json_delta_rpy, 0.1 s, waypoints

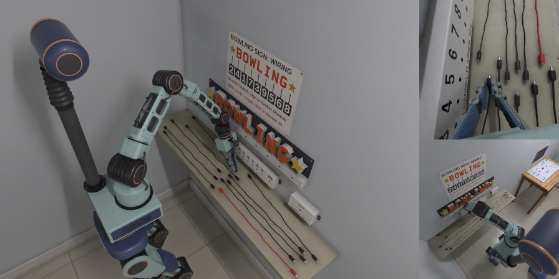R 555 23 27, 10 -34 -93, -96 -29 0, 12. Base. Camera -145 -784 1205, 41 60 -68, 83 -56 1

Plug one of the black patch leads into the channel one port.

{"arm": {"position": {"x": -0.1, "y": 0.0, "z": -3.8}, "rotation": {"roll": 0.1, "pitch": 0.1, "yaw": 0.6}, "grip": 0.08}, "base": {"forward": 0.1, "left": -0.3, "turn_left": 0.0}}
